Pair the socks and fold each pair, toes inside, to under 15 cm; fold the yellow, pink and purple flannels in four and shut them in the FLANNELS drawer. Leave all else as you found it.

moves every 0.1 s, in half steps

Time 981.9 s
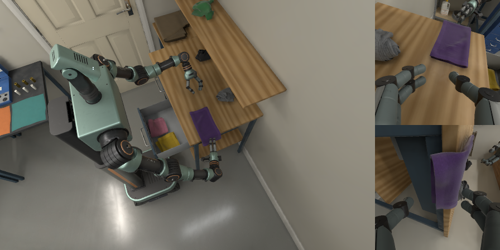C564 R522841379504536593486408537082t500450645i512549647m488549646e462766317 L497810468534568435418488444038t500528645i512472646m488473647e408762466

R485498535
R482496536
R483496534
R484496537
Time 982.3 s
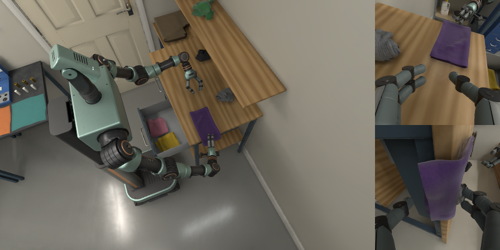C564 R519841386504537593486408537082t500450645i512549647m488549646e457768320 L497810468534568435418488444038t500528645i512472646m488473647e408762466

R485496533
R490496522
hold
hold
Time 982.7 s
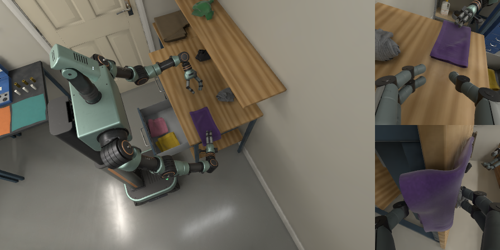C564 R518841391504537593486408537082t500450645i512549647m488549646e455769322 L497810468534568435418488444038t500528645i512472646m488473647e408762466

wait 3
R499498497
hold
L498498499
hold
hold
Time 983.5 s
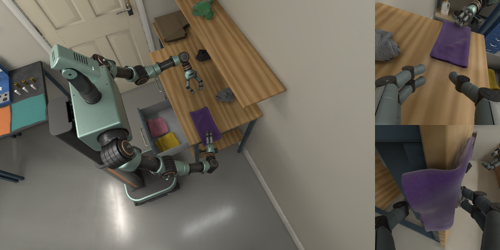C564 R518841391504537593486408537082t500450645i512549647m488549646e456769322 L497810468534568435418488444038t500528645i512472646m488473647e408762466

R498490499
R498484499
R496480499
R498480499
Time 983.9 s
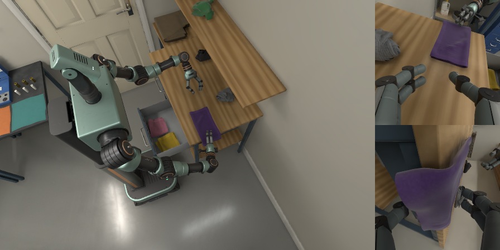C564 R518839391504537593486408537082t500450645i512549647m488549646e453771321 L497810468534568435418488444038t500528645i512472646m488473647e408762466

R498482499
R498482499
R500482494
R502480488
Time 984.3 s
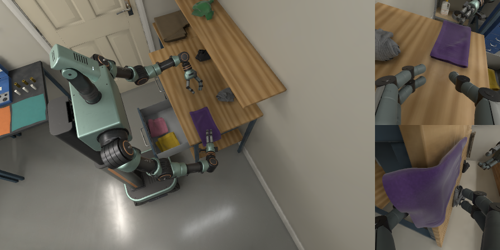C564 R518836391504537593486408537082t500450645i512549647m488549646e450772319 L497810469534568435418488444038t500528645i512472646m488473647e408762466

R504480484
R502480484
R501480485
R502478488
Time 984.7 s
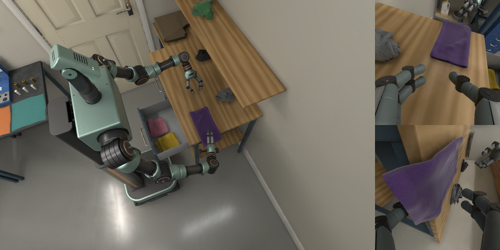C564 R519832388504537593486408537082t500450645i512549647m488549646e448773316 L497810468534568435418488444038t500528645i512472646m488473647e408762466

R502478488
R502478490
R498480499
R495482509
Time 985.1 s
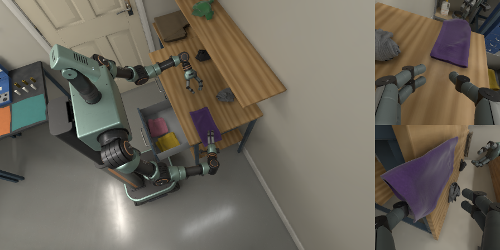C564 R519828386504537593487408537082t500450645i512549647m488549646e447773314 L497810468534568435418488444038t500528645i512472646m488473647e408762466

R492482514
R493484512
R495488507
R497494503
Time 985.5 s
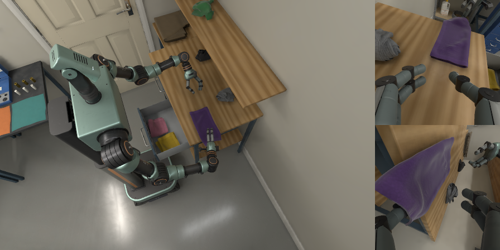C564 R518825389504537593486408537082t500450645i512549647m488549646e445774314 L497810469534568435418488444038t500528645i512472646m488473647e408762466

hold
hold
hold
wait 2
R501500498t500505500i500497500m500496500
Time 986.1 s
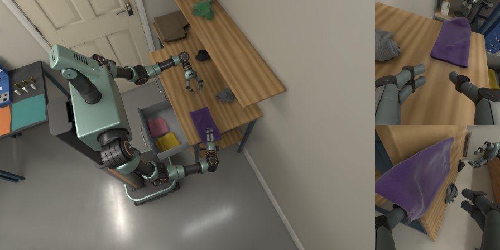C564 R518825389504537593486408537082t500450645i512549647m488549646e444774314 L497810468534568435418488444038t500528645i512472646m488473647e408762466

R501502498t500506500i500495500m500495500
R499504497i500495500m500495500
R497504497i500495500m500495500
R499502497i500495500m500495500
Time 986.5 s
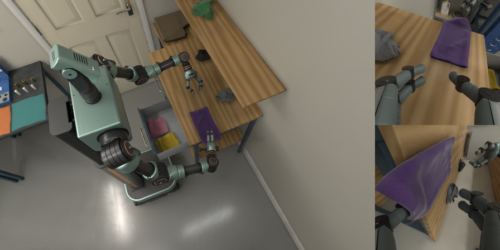C564 R518826388504537593486408537071t500455645i512543647m488543646e445774314 L497810468534568435418488444038t500528645i512472646m488473647e408762466

R500502496t500501500i500495500m500495500
Rt500505500i500495500m500495500
R499502497i500495500m500495500
R499502497t500505500i500495500m500495500
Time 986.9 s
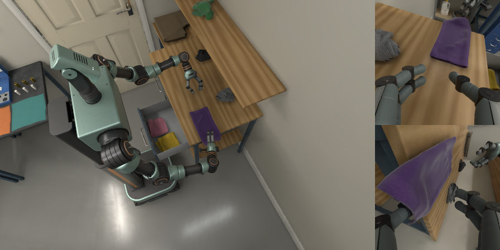C564 R519827388504537593486408537061t500460645i512538647m488537646e446774314 L497810468534568435418488444038t500528645i512472646m488473647e408762466

R499504497t500505500i500495500m500495500
R499502497t500505500i500495500m500495500
R499502497t500505500i500495500m500495500
R499502497t500505500i500495500m500495500
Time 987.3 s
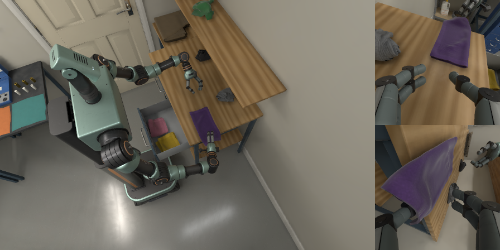C564 R519828388504536593486408537050t500465645i512532647m488531646e446773315 L497810468534568435418488444038t500528645i512472646m488473647e408762466

R499502497t500505500i500495500m500495500
R499502497t500505500i500495500m500495500
R499502497t500505500i500495500m500495500
R499502497t500505500i500495500m500495500
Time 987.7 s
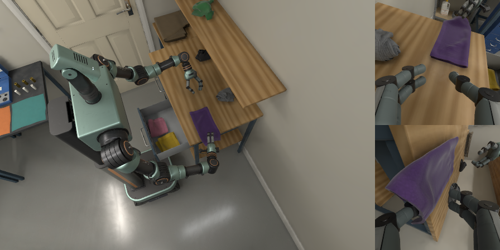C564 R519829387504536593486408537038t500471646i512526647m488526646e447773315 L497810468534568435418488444038t500528645i512472646m488473647e408762466

R499502497t500505500i500495500m500495500
R499502497t500505500i500495500m500495500
R499502497t500505500i500495500m500495500
R500504496t500505500i500495500m500495500
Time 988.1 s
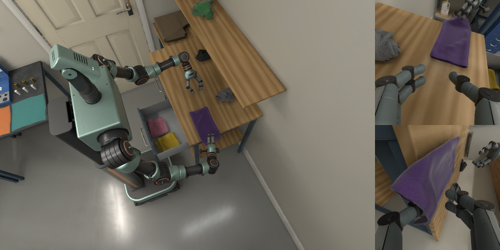C564 R519830387504537593486408537026t500477646i512520647m488520646e447773315 L497810468534568435418488444038t500528645i512472646m488473647e408762466

Rt500505500i500495500m500495500
R499502497t500505500i500495500m500495500
R499502497t500505500i500495500m500495500
R499502497t500505500i500495500m500495500
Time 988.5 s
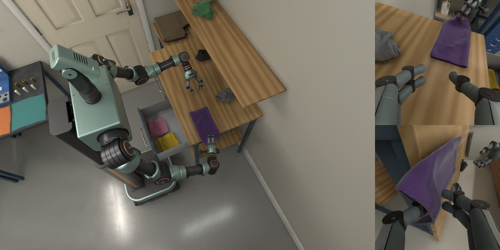C564 R519831386504537593486408537014t500483646i512515647m488514647e448773315 L497810468534568435418488444038t500528645i512472646m488473647e408762466

R499502497t500505500i500495500m500495500
R499502497t500505500i500495500m500495500
Rt500505500i500495500m500495500
R499500497t500506500i500495500m500494500
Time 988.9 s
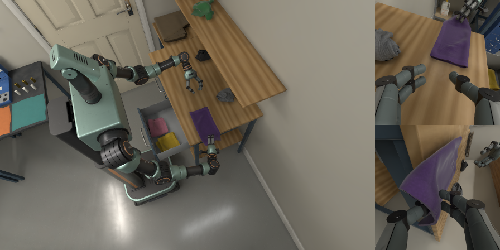C564 R519832386504536593486408537006t500487646i512510647m488510647e449773315 L497810468534568435418488444038t500528645i512472646m488473647e408762466

Rt500506499i500494499m500494499
R498498499t500502499i500493499m500492499
Ri500493499m500496498
Ri500493499
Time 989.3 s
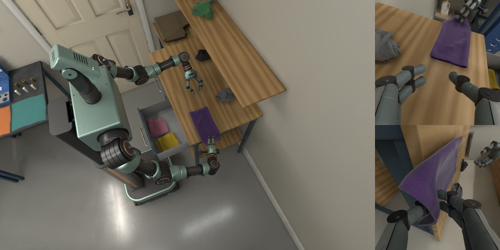C564 R519832386504537593486408537005t500486647i512506648m488509648e449772315 L497810468534568435418488444038t500528645i512472646m488473647e408762466

Rt500508497i500496498m500493497
Rt500516493i500490495m500487495
R498496499t500524488i500484491m500481491
R496482505493500497500t500525486i500482490m500479490
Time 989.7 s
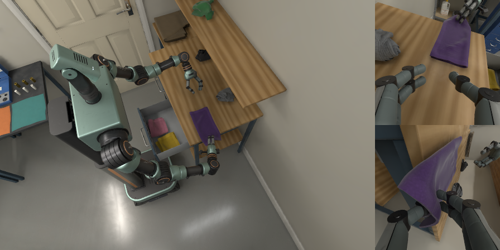C564 R519831386504537593486408537001t500488646i512505647m488508647e449772315 L497810468534568435418488444038t500528645i512472646m488473647e408762466

R493466512483498494500t500525487
R492458516478498492500
R494456517477498493500
R494456517477498493500
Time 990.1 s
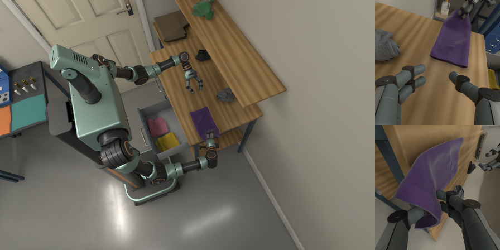C564 R518823389505551586481416551000t500488646i512504646m488507647e442775315 L497810468534568435418488444038t500528645i512472646m488473647e408762466

R494456517478498492500
R492460521481498493500
R491462524482498496500
R488462527482498496500t500524487
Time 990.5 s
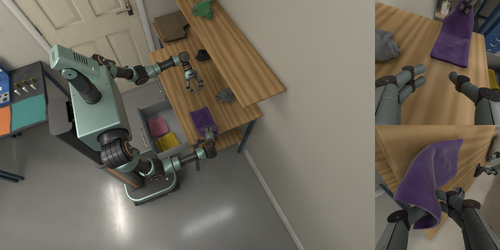C564 R517815394507563578477425562000t500488646i512504646m488507647e438776320 L497810468534568435418488444038t500528645i512472646m488473647e408762466

R488464527482498496500
R488464526484498496500
R490464526484498496500
R492476516488498498500
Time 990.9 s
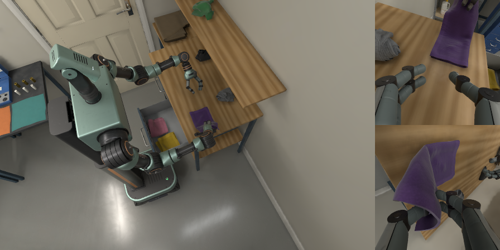C564 R515809400508571570474434570000t500488646i512504646m488507647e436776329 L497810469534568435418488444038t500528645i512472646m488473647e408762466

hold
R499498497
hold
hold
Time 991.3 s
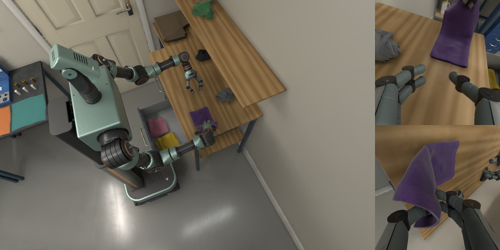C564 R515808400507572569474435571000t500488646i512504646m488507647e436775331 L497810468534568435418488444038t500528645i512472646m488473647e408762466

hold
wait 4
L498496499
R498496499e504506501 Le502504501
Re504514501 Le501514503
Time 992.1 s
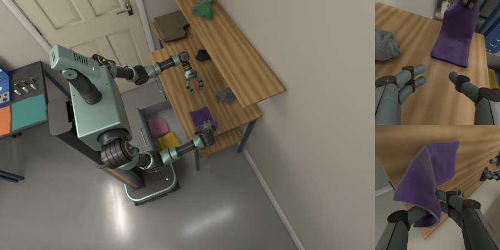C564 R515808400507572569474435571000t500488646i512504646m488507647e436776331 L497810469534568436418488444038t500528645i512472646m488473647e408762466

Re505522504 L499496497e499524502
Re507528505 Le499528504
Re509534505 Le498534506
Re509534505 Le500534506
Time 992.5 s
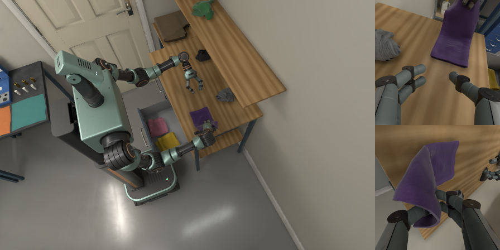C564 R515808400507572569474435571000t500488646i512504646m488507647e437781332 L497810469534568436418488444038t500528645i512472646m488473647e407768467

Re509534505 Le500534506
Re511532506 Le502532505
R499498497e509528504 L498498499e502526505
Re507522503 Le503520503
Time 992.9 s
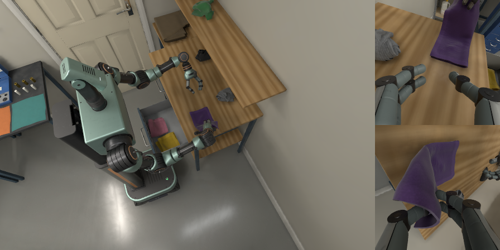C564 R515808400507572569474435571000t500488646i512504646m488507647e439789333 L497810469534568436418488444038t500528645i512472646m488473647e407775468

L499498497
hold
hold
hold
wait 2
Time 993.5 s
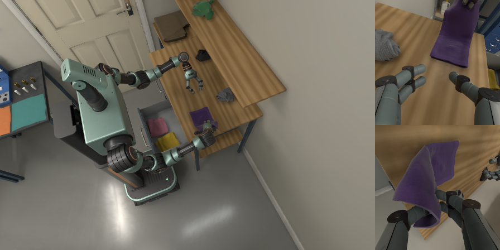C564 R515808400507572569474435571000t500488646i512504646m488507647e439790333 L497810469534568435418488444038t500528645i512472646m488473647e407776468

R499500497 L498498499
B500501500
R500498496
R500498494 B500502500
R500498494 B500503500
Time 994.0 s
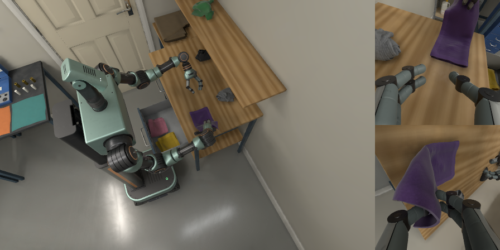C564 R515808400507572569474435571000t500488646i512504646m488507647e439790333 L497810469534568435418488444038t500528645i512472646m488473647e407776468

R501498492 B500504500
R501498492 B500504500
R502498490 B500505500
R502498488 B499505500
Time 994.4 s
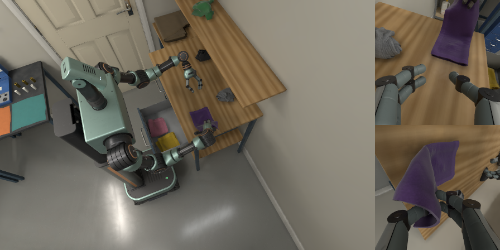C564 R515808400507572569474435571000t500488646i512504646m488507647e439790333 L496810471534568435418488444038t500528645i512472646m488473647e406776470

R502498488 B499506500
R503498486 B500506500
R504498484 B500507500
R505498487 B500507500
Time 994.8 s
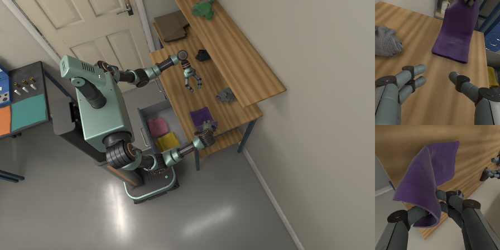C564 R515808399507572569474435571000t500488646i512504646m488507647e439790332 L495810473534568435418488444038t500528645i512472646m488473647e405776472

R506498485 B500508500
R504498482 B500509500
R504498482 B500509500
R505498481 B500510500
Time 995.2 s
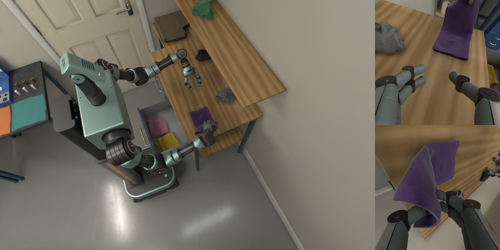C564 R515808400507572569474435571000t500488646i512504646m488507647e439790332 L494810476534568435418488444038t500528645i512472646m488473647e404776476

R505498481 B500510500
R506500479 B499510499
R506498479 B500511499
R507498477 B500512500
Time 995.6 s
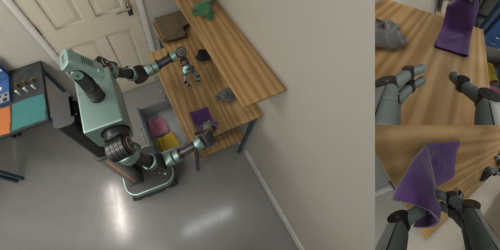C564 R515809399507572569474435571000t500488646i512504646m488507647e439790332 L492810480534568435418488444038t500528645i512472646m488473647e402776480

R508498478 B500512500
R508498478 B499512500
R507498475 B500513500
R508498473 B500514500
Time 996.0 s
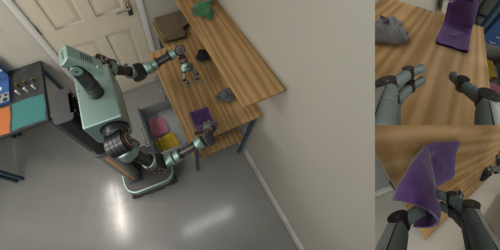C564 R515808399507572569474435571000t500488646i512504646m488507647e439789331 L490810485534568435418488444038t500528645i512472646m488473647e400776485

R508498473 B500513500
R510498474 B499514500
R509498471 B499514500
R509498469 B500515500
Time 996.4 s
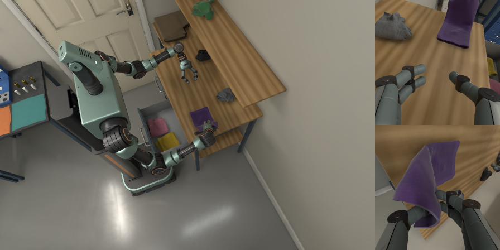C564 R515809399507572569474434571000t500488646i512504646m488507647e439788331 L488810490534568435418488444038t500528645i512472646m488473647e398776490

R509498471 B500515500
R511498472 B500516499
R511498470 B499516499
R509498469 B500516500
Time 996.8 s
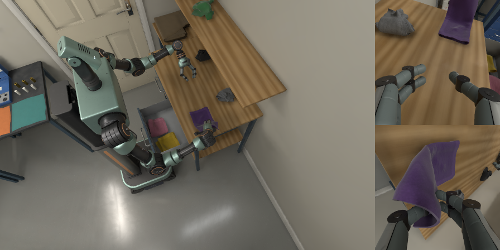C564 R515809399508572569474434571000t500488646i512504646m488507647e438786331 L486810496534568435418488444038t500528645i512472646m488473647e396776496

R509498469 B500516500
R510498467 B500517500
R512498468 B499517500
R512498468 B499518500
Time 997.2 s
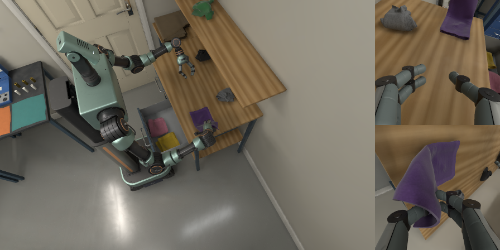C564 R515809399507572569474434571000t500488646i512504646m488507647e437784332 L483810503534568435418488444038t500528645i512472646m488473647e393776503

R510498467 B500518500
R510496467 B500517500
R513498466 B500517500
R513500464 B499518499
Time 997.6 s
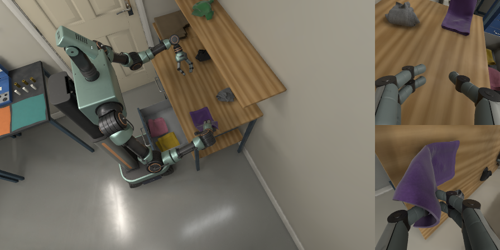C564 R515809399507572569474435571000t500488646i512504646m488507647e437781333 L480810510534568435418488444038t500528645i512472646m488473647e390776510

R510498467 B500518499
R511496466 B500519500
R512496468 B500518500
R512498468 B499518500
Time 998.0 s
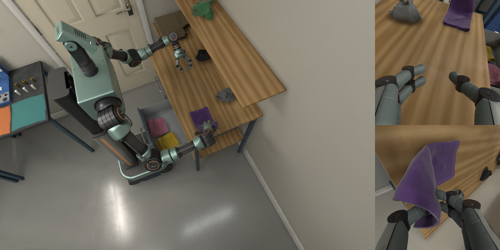C564 R515808399508572569474434571000t500488646i512504646m488507647e435778335 L478810517534568435418488444038t500528645i512472646m488473647e388776517

R511498466 B499518500
R511498464 B499519500
R511498466 B500518500
R510498467 B500518500
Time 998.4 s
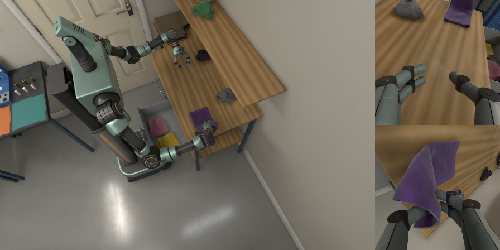C564 R515808399508572569474434571000t500488646i512504646m488507647e434775338 L475810524534568435418488444038t500528645i512472646m488473647e385776524

R513498466 B500518500
R513498466 B499518499
R511498466 B500518499
R511498466 B500518500
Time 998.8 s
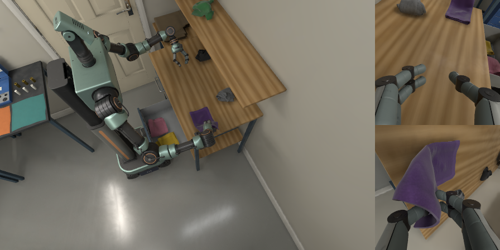C564 R515809399508572569474434571000t500488646i512504646m488507647e432772342 L472810531534568435418488444038t500528645i512472646m488473647e382776531

R510498467 B500518500
R512498468 B499518500
R510496467 B499518500
R509496469 B499517500
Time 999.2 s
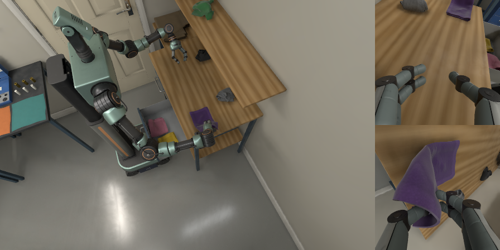C564 R515808399508572569474434571000t500488646i512504646m488507647e431770347 L469810538534568435418488444038t500528645i512472646m488473647e379776538

R510498467 B500517500
R512498468 B500517500
R511498470 B500517500
R510498472 B500516499
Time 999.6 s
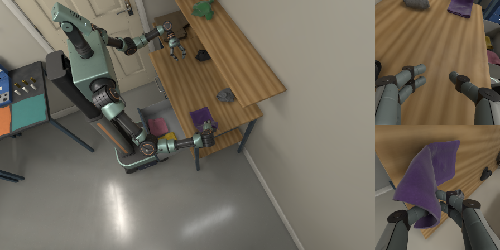C564 R515809399508572569474434571000t500488646i512504646m488507647e431767353 L467810545534568435418488444038t500528645i512472646m488473647e377776545

R509498469 B500516499
R509498469 B499516500
R508496471 B499516500
R508496473 B500515500
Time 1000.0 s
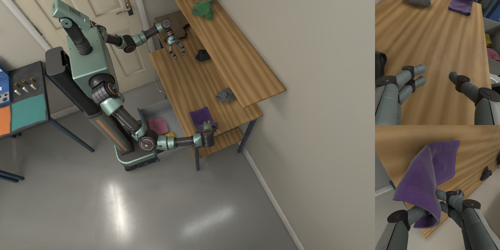C564 R515809399508572569474434571000t500488646i512504646m488507647e431765358 L464810551534568435418488444038t500528645i512472646m488473647e374776551

R507498475 B500515500
R509498476 B500514500
R510498474 B500514500
R508496473 B500514500
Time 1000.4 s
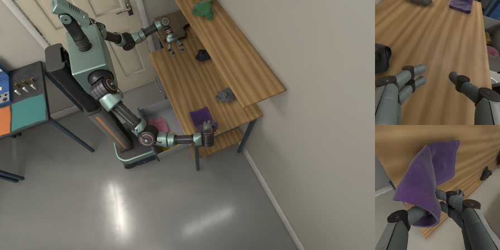C564 R515809399508572569474434571000t500488646i512504646m488507647e431763364 L462810557534568435418488444038t500528645i512472646m488473647e372776557

R507498475 B499514500
R506496477 B499513499
R506496479 B500512500
R506498477 B500512500
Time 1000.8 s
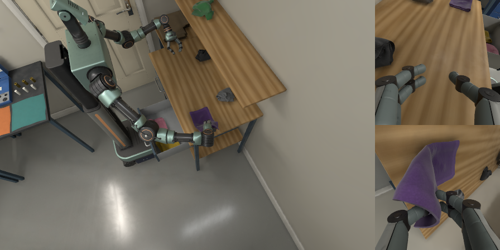C564 R515808399508572569474434571000t500488646i512504646m488507647e432760370 L460810562534568435418488444038t500528645i512472646m488473647e370776562

R506500479 B500512500
R507498481 B500511499
R504496482 B500510500
R504496482 B499510500
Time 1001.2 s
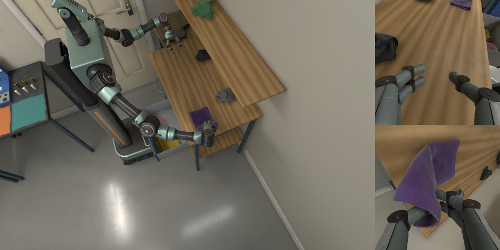C564 R515809399508572569474434571000t500488646i512504646m488507647e433757375 L459810566534568435418488444038t500528645i512472646m488473647e369776566

R504498482 B499510500
R504496484 B500509500
R503496486500498500500 B500509500
R503498486 B500508500
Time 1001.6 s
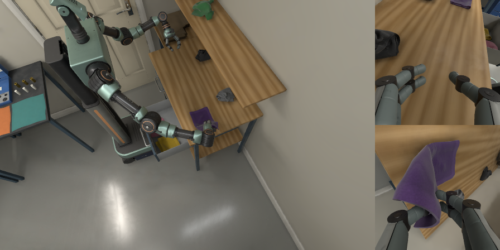C564 R515808399507572569474434571000t500488646i512504646m488507647e435754381 L457810570534568435418488444038t500528645i512472646m488473647e367776570

R503498486 B500508500
R500496487 B500507500
R502496488 B500506500
R502498490 B500505500
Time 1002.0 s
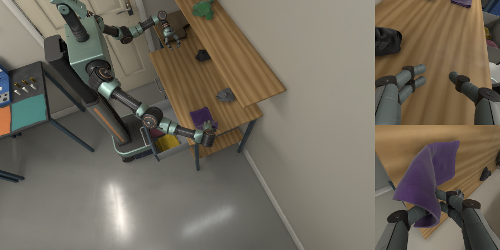C564 R515809399507572569474434571000t500488646i512504646m488507647e437750385 L456810572534568435418488444038t500528645i512472646m488473647e366776573

R501498492 B500505500
R499498491 B500505500
R498496495e509492503 B500504500
R497496497e509492503 B500503500
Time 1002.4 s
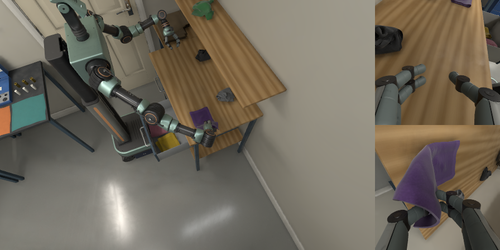C564 R515809399507572569474434571000t500488646i512504646m488507647e439747388 L455810574534568435418488444038t500528645i512472646m488473647e365777575

R499496496 B500503500
hold
B500502500
R496498501
